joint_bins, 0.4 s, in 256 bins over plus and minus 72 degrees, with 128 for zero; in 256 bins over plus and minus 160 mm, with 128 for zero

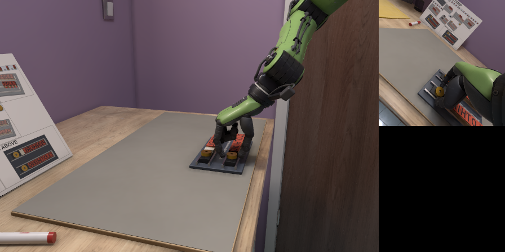R joints -39 52 114 -61 91, 280 -443 44, 0 -1 -100, 61 -79 1, 17, tips 13 24 124, 16 68 125, 7 45 63, -10 42 57. Torso joints 887. Base. Camera 847 -31 320, -69 -67 -29, -70 72 0

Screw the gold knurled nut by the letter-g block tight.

115 144 123 162 112 30 129 132 128 127 127 128 127 127 135 128 127 134 128 128 128 128
